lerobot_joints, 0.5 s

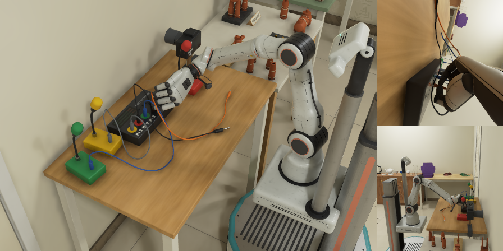R joints 12 12 112 58 82 145, 667 124 70, 81 39 -43, -42 91 4, 0, tips 24 53 155, 27 77 157, 9 63 89, -14 61 80, -31 59 72. Torso joints 246. Base. Camera -146 1281 1266, 35 -64 -69, -88 -48 0
{"j1.pos": 11.6, "j2.pos": 11.5, "j3.pos": 112.2, "j4.pos": 57.7, "j5.pos": 81.6, "j6.pos": 144.7, "grip.pos": 0, "thumb_x.pos": 24.2, "thumb_y.pos": 53.2, "thumb_z.pos": 154.9, "index_x.pos": 26.5, "index_y.pos": 76.9, "index_z.pos": 157.1, "middle_x.pos": 9.4, "middle_y.pos": 63.5, "middle_z.pos": 89.3, "ring_x.pos": -14.3, "ring_y.pos": 61.0, "ring_z.pos": 79.8, "little_x.pos": -31.5, "little_y.pos": 59.3, "little_z.pos": 72.5, "t1.pos": 246.0, "forward.pos": 0.0, "left.pos": 0.0, "turn_left.pos": 0.0}

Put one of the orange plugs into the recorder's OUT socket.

{"j1.pos": 11.5, "j2.pos": 11.5, "j3.pos": 111.9, "j4.pos": 57.5, "j5.pos": 81.6, "j6.pos": 145.4, "grip.pos": 0, "thumb_x.pos": 24.6, "thumb_y.pos": 49.7, "thumb_z.pos": 155.1, "index_x.pos": 26.0, "index_y.pos": 79.9, "index_z.pos": 157.4, "middle_x.pos": 9.4, "middle_y.pos": 64.0, "middle_z.pos": 88.9, "ring_x.pos": -14.2, "ring_y.pos": 61.0, "ring_z.pos": 80.7, "little_x.pos": -31.5, "little_y.pos": 59.3, "little_z.pos": 72.5, "t1.pos": 245.9, "forward.pos": -0.1, "left.pos": 0.0, "turn_left.pos": 0.0}
